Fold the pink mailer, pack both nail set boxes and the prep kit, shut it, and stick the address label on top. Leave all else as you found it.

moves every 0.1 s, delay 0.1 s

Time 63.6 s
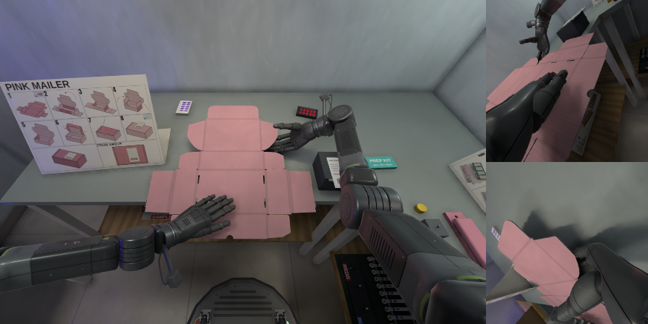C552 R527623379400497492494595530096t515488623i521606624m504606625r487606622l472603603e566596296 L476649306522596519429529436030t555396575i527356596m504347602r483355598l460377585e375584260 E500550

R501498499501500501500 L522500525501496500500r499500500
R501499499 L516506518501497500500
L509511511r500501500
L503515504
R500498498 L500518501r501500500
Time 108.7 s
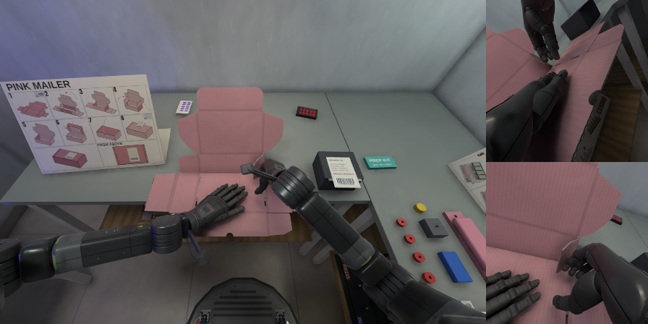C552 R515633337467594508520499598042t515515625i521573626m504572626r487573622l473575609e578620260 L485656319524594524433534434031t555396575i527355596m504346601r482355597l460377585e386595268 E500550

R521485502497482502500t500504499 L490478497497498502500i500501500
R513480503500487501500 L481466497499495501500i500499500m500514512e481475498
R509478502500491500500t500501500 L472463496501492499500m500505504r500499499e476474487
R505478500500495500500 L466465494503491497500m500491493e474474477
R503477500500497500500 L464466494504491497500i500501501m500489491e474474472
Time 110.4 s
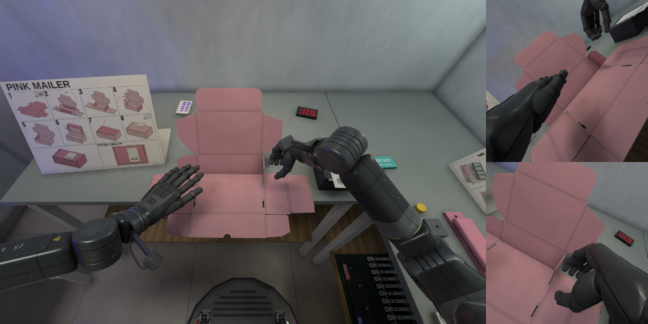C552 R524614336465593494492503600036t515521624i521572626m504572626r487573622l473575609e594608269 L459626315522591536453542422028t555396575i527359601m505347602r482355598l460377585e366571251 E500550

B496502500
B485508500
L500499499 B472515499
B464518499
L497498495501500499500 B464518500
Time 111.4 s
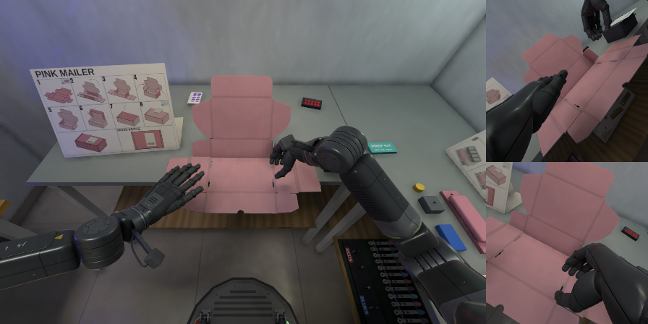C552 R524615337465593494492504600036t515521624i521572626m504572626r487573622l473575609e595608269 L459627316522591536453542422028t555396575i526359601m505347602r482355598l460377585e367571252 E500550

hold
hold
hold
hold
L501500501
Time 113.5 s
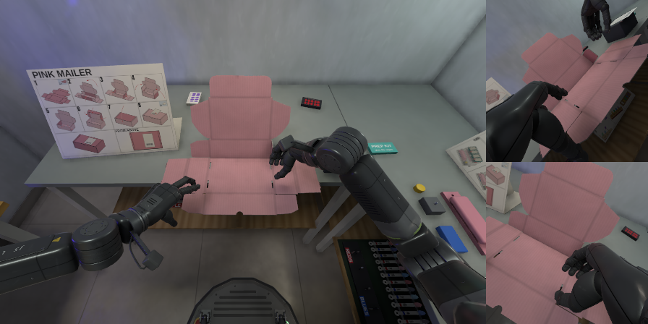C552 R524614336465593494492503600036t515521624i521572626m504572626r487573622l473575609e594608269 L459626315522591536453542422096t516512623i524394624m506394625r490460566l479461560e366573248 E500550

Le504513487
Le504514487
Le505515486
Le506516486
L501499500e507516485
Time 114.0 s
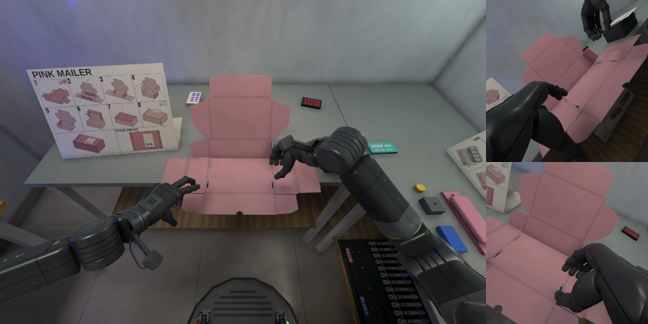C552 R524614336465593494492503600036t515521624i521572626m504572626r487573622l473575609e594608269 L459626315522591536453542422096t516512623i524394624m506394625r490460566l479461560e368580242 E500550

Le507513488
hold
hold
hold
Le503507494
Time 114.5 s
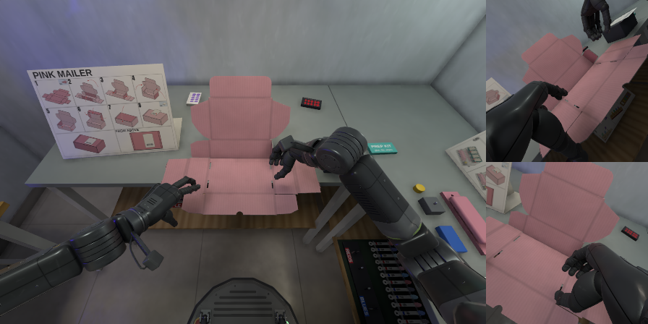C552 R524614336465593494492503600036t515521624i521572626m504572626r487573622l473575609e594608269 L459627315522591536453542422096t516512623i524394624m506394625r490460566l479461560e371586237 E500550

Le509516486
Le514522481
Le517524479
Le520525479
Le523525479
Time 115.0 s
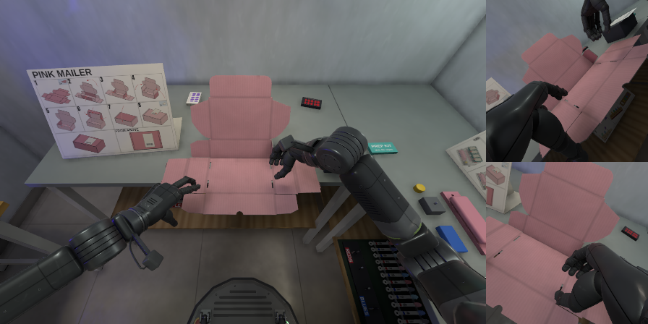C552 R524614336465593494492503600036t515521624i521572626m504572626r487573622l473575609e594608269 L459626315522591536453542422096t516512623i524394624m506394625r490460566l479461560e376594230 E500550

Le527526479
Le530526480
Le534527481
Le537526482
Le530519487
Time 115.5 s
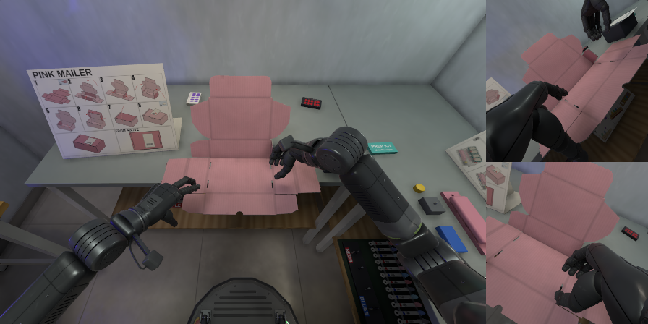C552 R524614336465593494492503600036t515521624i521572626m504572626r487573622l473575609e594608269 L459626315522591536453542422096t516512623i524394624m506394625r490460566l479461560e390607218 E500550

hold
hold
hold
R496501506503487496500 L504501500502502498500t499496501i500505501m500506500
R492502512507474493500 L509503499504504497500t499490501i500511501m500511500
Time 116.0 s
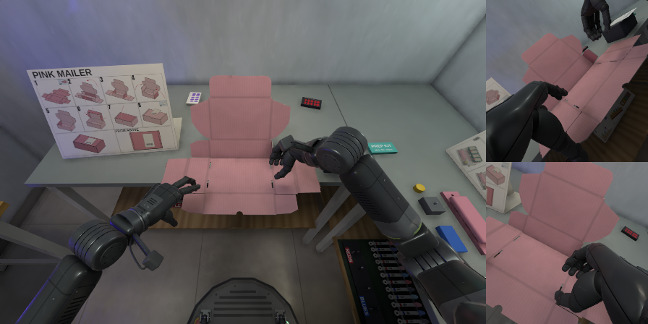C552 R524614336465593494492503600036t515521624i521572626m504572626r487573622l473575609e594608269 L459626315522591536453542422096t516512623i524394624m506394625r490460566l479461560e398612215 E500550

R491502515508469492500 L511504499505505496500t500488501i500512500m500513500
R490503515508468492500 L512504499505505496500t500487500m500513500
R490503515509468491500 L511504499505505496500t500489500i500508499m500512500
R490502513509469492500 L511504499505505496500t500488500i500511500m500512500
R491502513508469492500 L511504499505505495500t500487500i500513500m500512500
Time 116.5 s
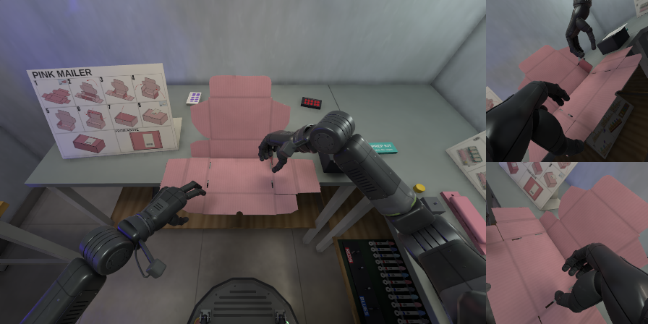C552 R519616343484598493441496580036t515521624i521572626m504572626r487573622l473575609e594600279 L465628315532585541450552431070t515496624i524410625m506412625r490460566l479461560e395610214 E500550

R491502513508469492500 L511503499505505495500t500489500i500512500m500512500
R490502513509468492500 L511503499505506496500t500491500i500505500m500505500
R490503513509468491500 L511504499505506496500t500498500i500505500m500504500
R490506513509469491500 L511504498505505496500t500498500i500504500
R489512513508470492500 L511504498505505496500t500498500i500502500l500500499
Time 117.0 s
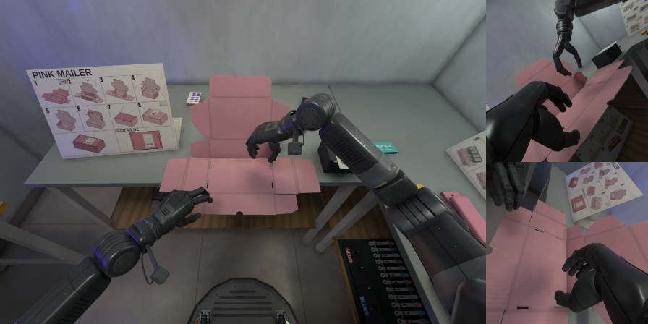C552 R515618351501600504406500533036t515521624i521572626m504572626r487573622l473575609e589593291 L471630314543578545448562441041t515481624i524424625m506426625r490460566l479461560e389607218 E500550

R488528509505480495500 L512503499505505496500t501487497i499506499m500507498r500500498l500500498
R487541506503490498500 L511504499504505495500t500498500i500501500m500501500r500500499l500500499
R490541503501496499500 L512504498504505495500
R493532502 L511503498505505496500m500497501r500500501l500500501
R497524501501500500500 L511503499505505496500
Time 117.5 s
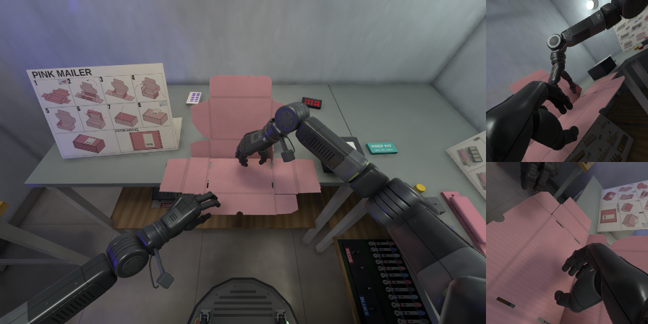C552 R509633355507599513400507502036t515521624i521572626m504572626r487573622l473575609e579594294 L478632313553570547449571451032t515476624i523429625m506429625r490460565l478461559e383602228 E500550

R499518500 L510505499504505497500t500501500i500499500e492491527
R500509500 L507510499503503498500
Ri500502500 L502517499
R503507500 L501520500
Ri500504501 L501518502
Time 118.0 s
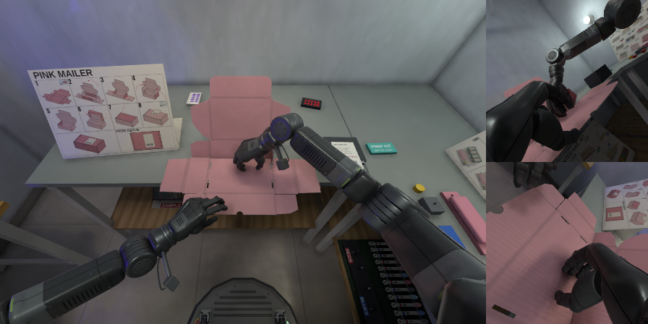C552 R507640356506599514400506502034t515521624i521569625m504572626r487573622l473575609e577596294 L481638313559564548450577460036t515478624i524428625m506428625r490460566l478461560e381600239 E500550

Ri500505501 L501510510
Ri500506501 L501504517
L501499521
Ri500506502 L501497521
Ri500507502 L502490515497496503500
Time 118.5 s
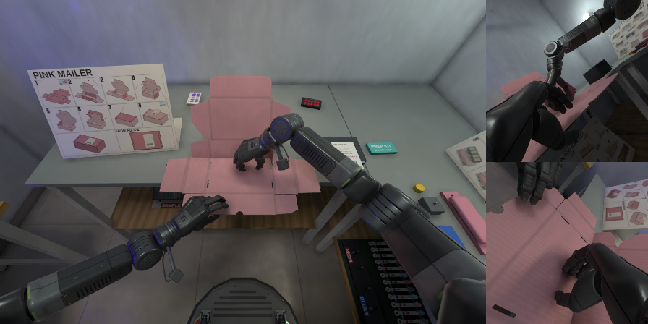C552 R507640356506599514400506502035t515521625i521570624m504572626r487573622l473575609e577596294 L482643319559564548450577460036t515479624i523428625m506428625r490460566l478461560e382601245 E500550

L504481508495493505500
L505474505494492506500
Ri501508502 L504473510493489508500t499496500
Ri501509502 L501475516491486509500e580547462
L499478523489482510500t499493499e584538486
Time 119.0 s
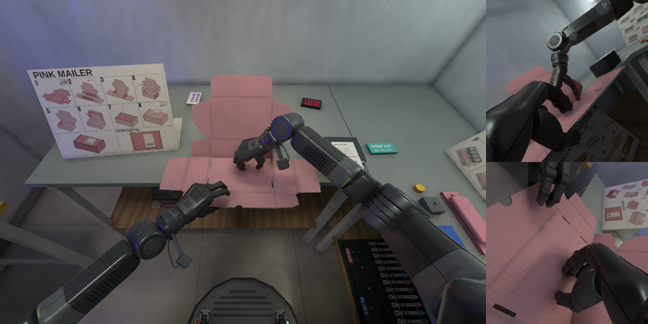C552 R507640357506599514400506502035t515521625i520570625m504572626r487573622l473575609e577596294 L483634324548573549449568447040t515483625i523427625m506428625r490460566l478461560e398615230 E500550

Ri501509501 L499482529487480510500e579528511
Ri501509501 L499487534487479508500t499492499e563518530
Ri502508501 L499492536487478507500t499489499e546510542
L499497532490482505500t500488499e527503541
Ri503507501 L500502528493487504500t500488498e512499534
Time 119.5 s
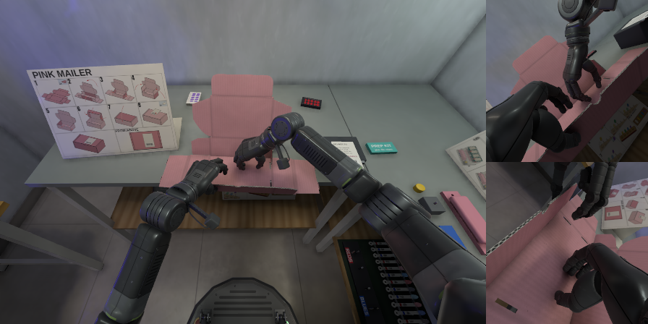C552 R507640357506599515400505502036t515521625i520573625m504572626r487573622l473575609e577596294 L481627338519589541464545418041t515484625i523427625m506428625r490460566l478461560e433628235 E500550

L500506523496493502500t499488498e499497527
Ri503506501 L499508520498496501500t499488498e491496522
L499506514e491497515
Le495498507
Ri503505501
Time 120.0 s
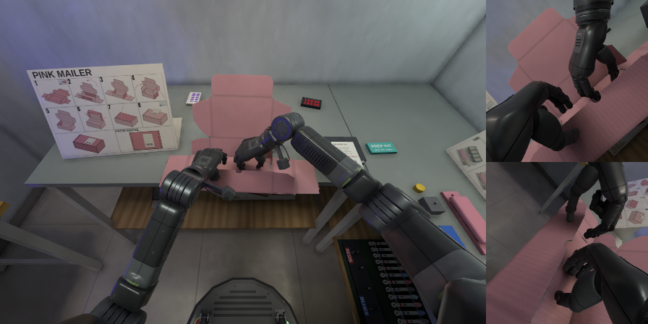C552 R507640357506599515400505502036t515521625i521573625m504572626r487573622l473575609e577596294 L481630348511593535474537411035t515478624i523427625m506428625r490460566l478461560e433627248 E500550

hold
hold
Lt500493499
Ri502504501 L500501503t500494499
hold
hold
Lt499495500
Ri501503501
Lt499496500
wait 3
Ri501503500 Lt500497499
hold
Ri501502500
hold
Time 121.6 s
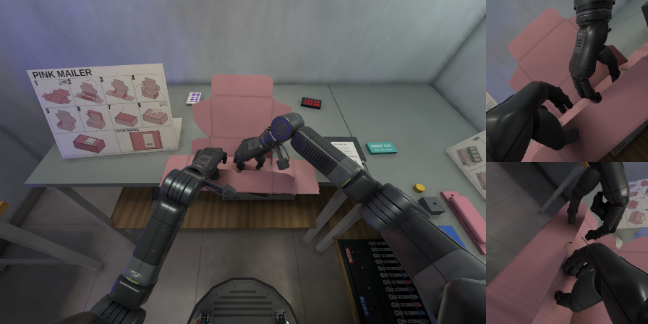C552 R507640357506599515400505502036t515521625i521573625m504572626r487573622l473575609e577596294 L481630348511593535474537411035t515478624i523427625m506428625r490460566l478461560e433627249 E500550

hold
Lt499497499
Ri501501501 L500501501
L500496488503504500500e482499492
L500489471507510498500t499498500e465497477
L494495461511517495500e446491462
L487507459514522493500t500501501e425478457
